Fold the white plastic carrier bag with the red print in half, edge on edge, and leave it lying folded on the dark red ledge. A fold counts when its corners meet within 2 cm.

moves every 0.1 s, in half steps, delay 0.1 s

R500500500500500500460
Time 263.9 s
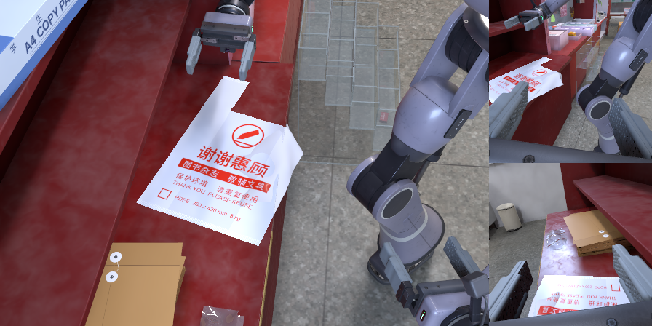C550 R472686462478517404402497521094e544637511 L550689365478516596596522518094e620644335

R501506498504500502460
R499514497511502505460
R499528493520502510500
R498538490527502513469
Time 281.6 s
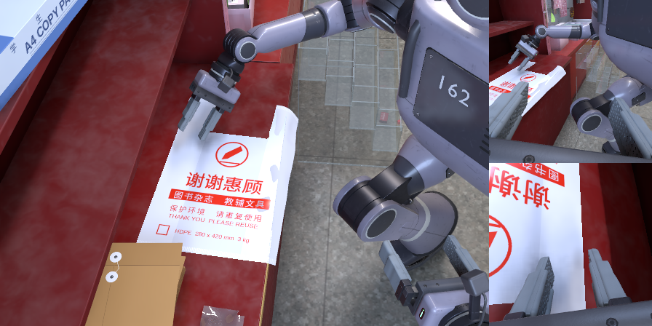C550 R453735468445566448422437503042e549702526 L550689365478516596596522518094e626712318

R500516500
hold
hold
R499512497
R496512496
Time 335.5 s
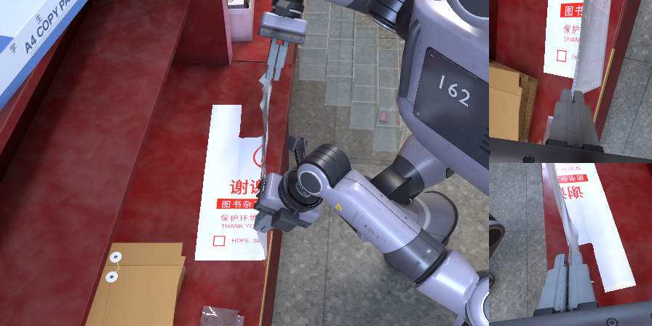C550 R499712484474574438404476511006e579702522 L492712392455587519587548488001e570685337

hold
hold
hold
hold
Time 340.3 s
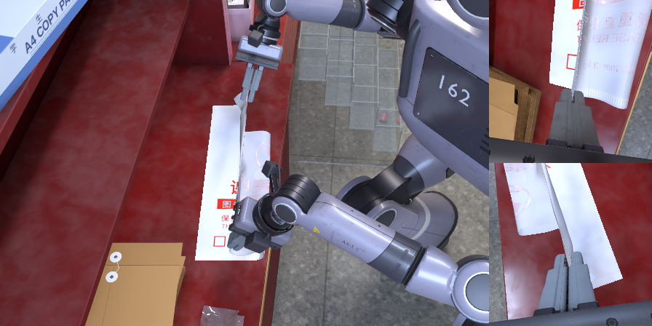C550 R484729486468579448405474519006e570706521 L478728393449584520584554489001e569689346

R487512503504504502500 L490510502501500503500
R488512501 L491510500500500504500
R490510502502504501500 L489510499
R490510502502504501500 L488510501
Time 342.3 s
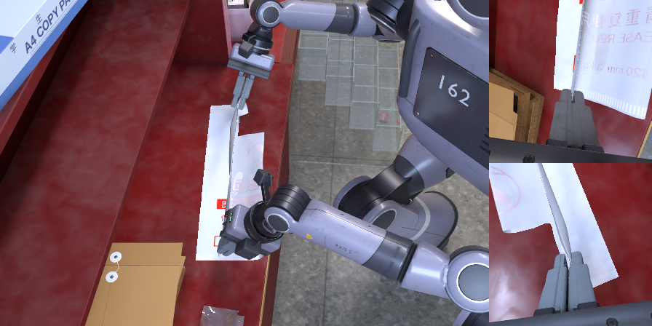C550 R479734486465581452406473522006e567707521 L473733394446581520581557488001e568690350

hold
hold
hold
hold
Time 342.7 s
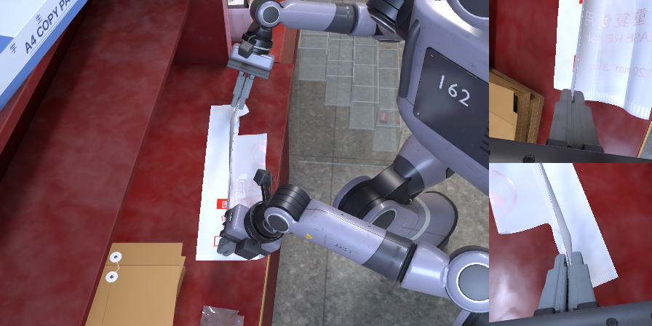C550 R479734486465581452406473522006e567707521 L473733394446581520581557488001e568690350

hold
hold
hold
hold
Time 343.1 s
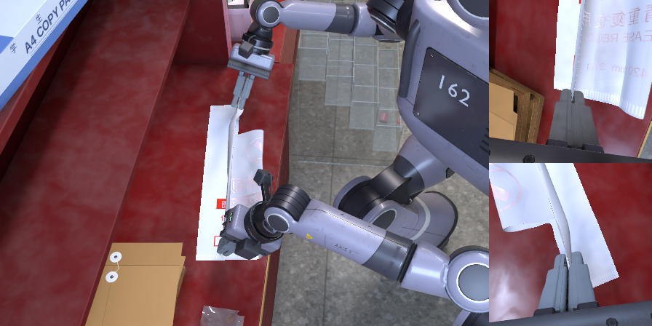C550 R479734486465581452406473522006e568707521 L473733394446581520581557488001e568690350

hold
hold
hold
hold
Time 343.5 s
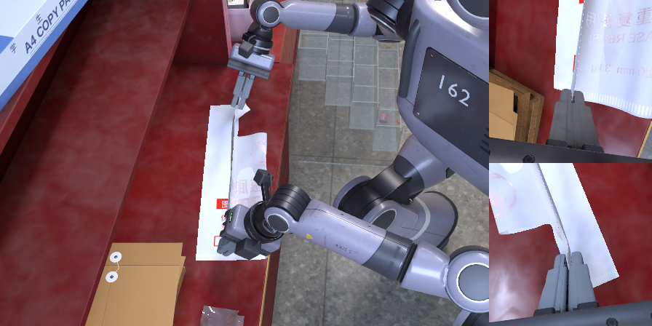C550 R479734486465581452406473522006e568707521 L473733394446581520581557488001e568690350

hold
hold
hold
hold
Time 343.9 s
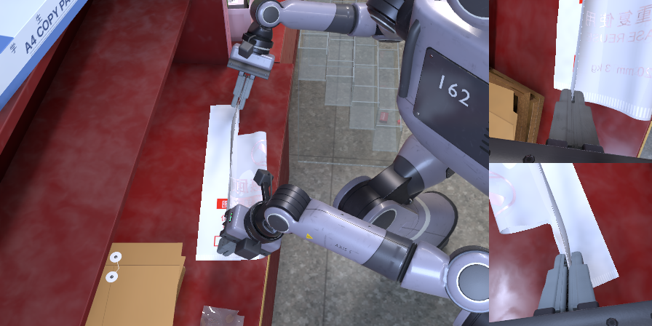C550 R479734486465581452406473522006e568707521 L473733394446581520581557488001e568690350

hold
hold
hold
hold
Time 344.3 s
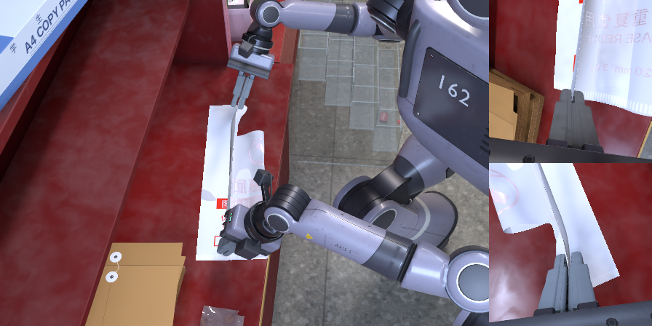C550 R479734486465581452407472522006e568707521 L473733394446581520581557488001e568690350

hold
hold
hold
hold
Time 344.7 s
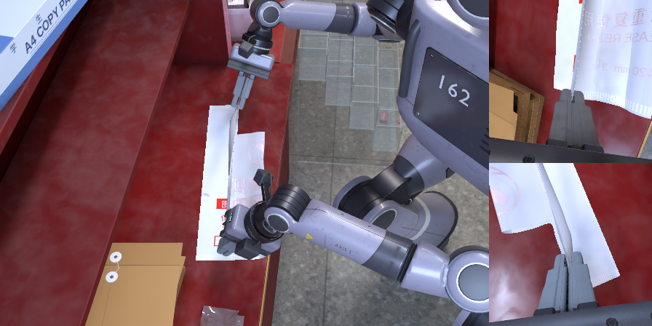C550 R479734486465581452406473522006e567707521 L473733394446581520581557488001e568690350

hold
hold
hold
hold
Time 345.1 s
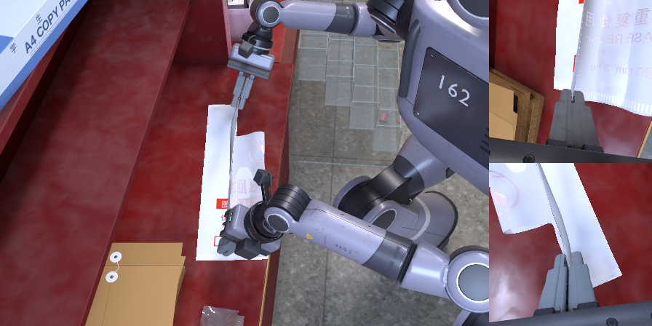C550 R479734486465581452406473522006e567707521 L473733394446581520581557488001e568690350

hold
hold
hold
hold
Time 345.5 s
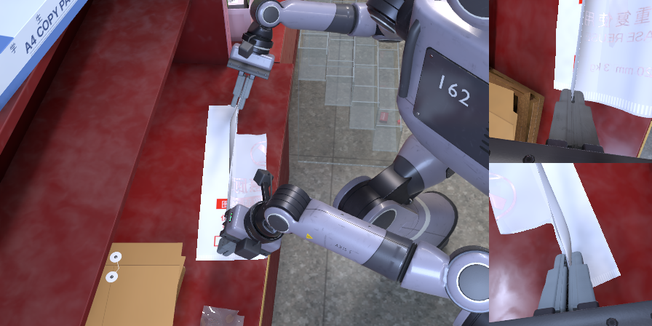C550 R479734486465581452406472522006e568707521 L473733394446581520581557488001e568690350

hold
hold
hold
hold
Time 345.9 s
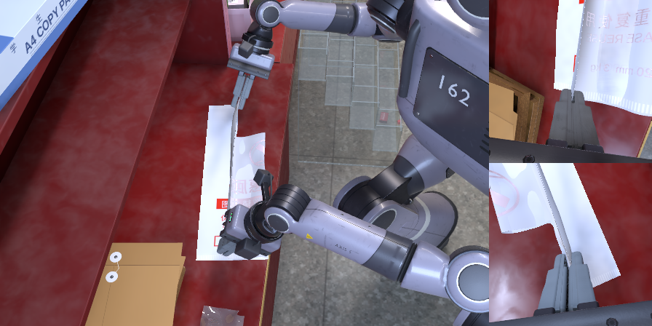C550 R479734486465581452406473522006e568707521 L473733394446581520581557488001e568690350

hold
hold
hold
hold
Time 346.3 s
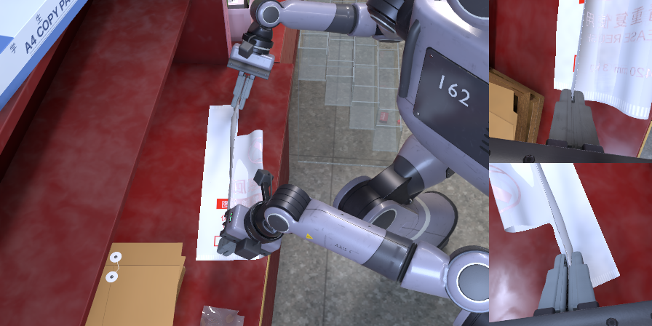C550 R479734486465581452407472522006e568707521 L473733394446581520581557488001e568690350

hold
hold
hold
hold
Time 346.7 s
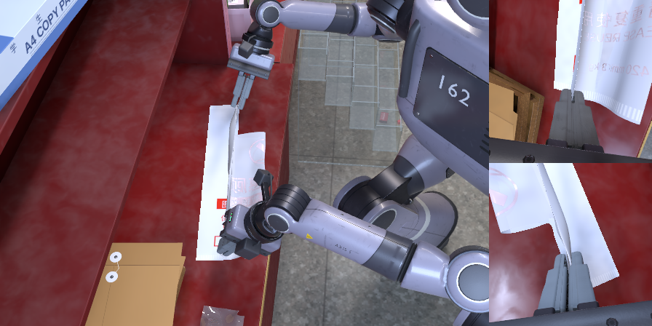C550 R479734486465581452406473522006e567707521 L473733394446581520581557488001e568690350

hold
hold
hold
hold
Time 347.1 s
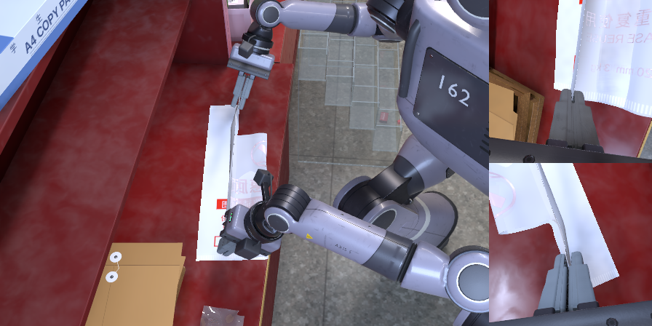C550 R479734486465581452407472522006e568707521 L473733394446581520581557488001e568690350

hold
hold
Le498494495
Le496486489
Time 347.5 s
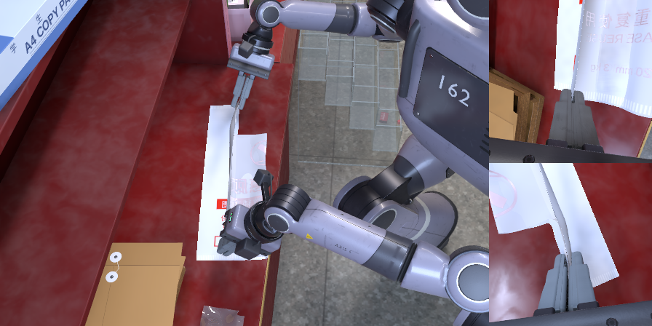C550 R479734486465581452406473522006e567707521 L473733394446581520581557488001e568689350

Le494480486
Le493478487
R497500501 L498502499502500501500
R495502502502500501500 L496502500501500503500
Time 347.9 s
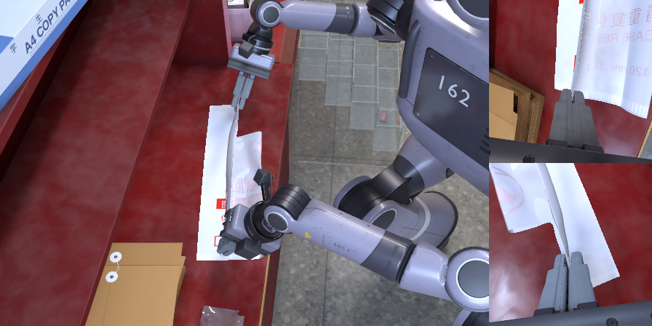C550 R479734486465581452406473522006e568707521 L473733394446581520581557488001e567686348

R491504500503500504500 L493506501500500504500
R488506501502500505500 L490506502501500507500
R486506502502500505500 L490508502501500507500
R487506503502500505500 L489508499501500507500
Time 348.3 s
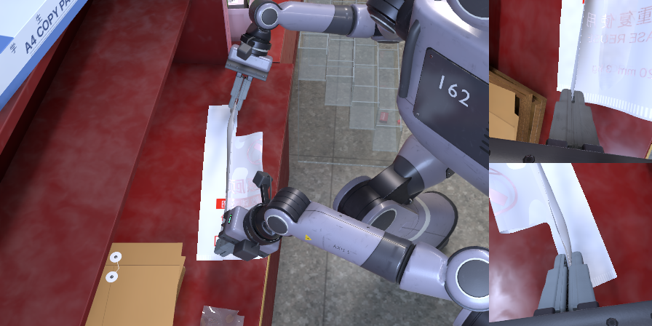C550 R476735487463580453407470522006e567708520 L472734394442579521579561489001e567687348

R486504502502500505500 L488506501501500507500
R486506502502500505500 L489506499501498507500
R486506502503500504500 L490506502501498507500
R487506503503500504500 L490508502501500507500
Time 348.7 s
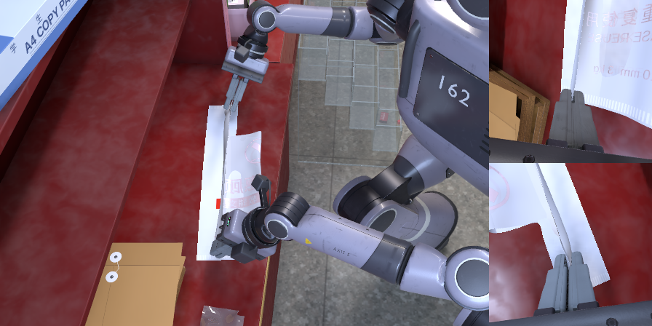C550 R474736487460580454408467521006e566708520 L470735394439576521576564490001e567688349

R486506502502500505500 L490508502500500509500e499500502
R487506500501500507500 L488508501500500509500e498496499
R488506501502500505500 L489504499501500507500e496494498
R490506502502502505500 L491504500502500505500e497496501
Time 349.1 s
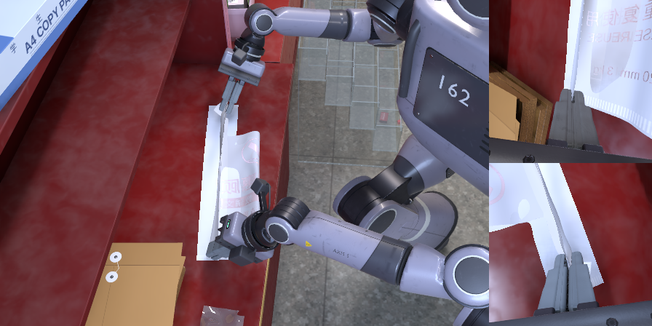C550 R471738487458579455409463521006e564710519 L467737395434572521572569490001e567688350

R490504502 L493504501502500505500e497494501
R493504501501500503500 L495504502e497494501
hold
L498500499499500502500
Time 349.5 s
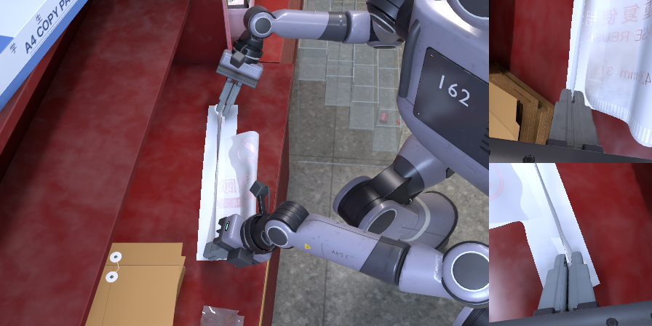C550 R469738487456578456410461521006e564710519 L466738395432570522570570491001e567687350

hold
hold
hold
hold
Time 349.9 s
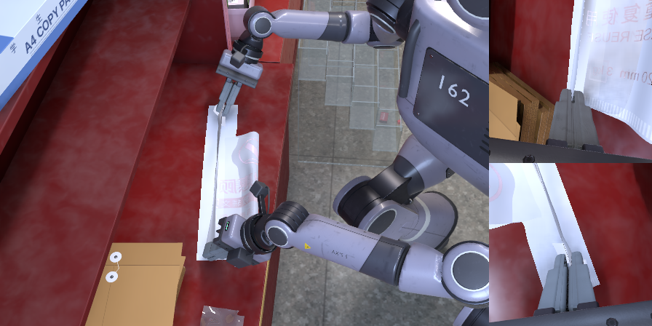C550 R469738487456578456410461521006e564710519 L466738395432570522570571490001e567687350

hold
hold
hold
hold
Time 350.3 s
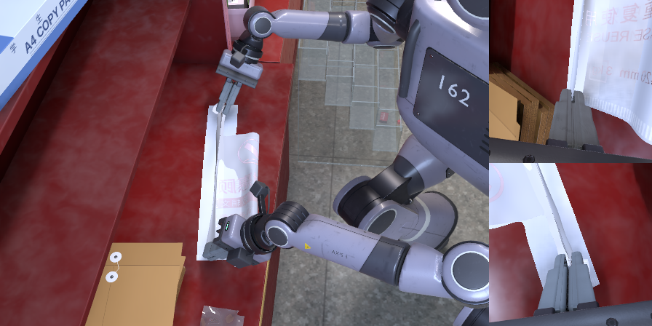C550 R469738487456578456410461521006e564710519 L466738395432570522570571490001e567687350

hold
hold
hold
hold
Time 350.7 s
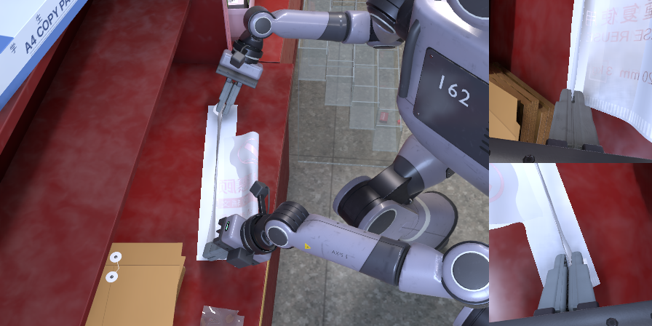C550 R469738487456578456410461521006e564710519 L466738395432570522570571490001e567687350

hold
hold
hold
hold
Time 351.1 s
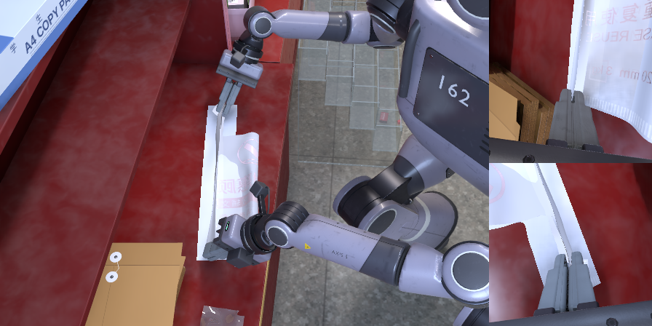C550 R469738487456578456410461521006e564710519 L466738395432570522570571490001e567687350

hold
hold
R499498502500500500520 L500498500500500500522
hold
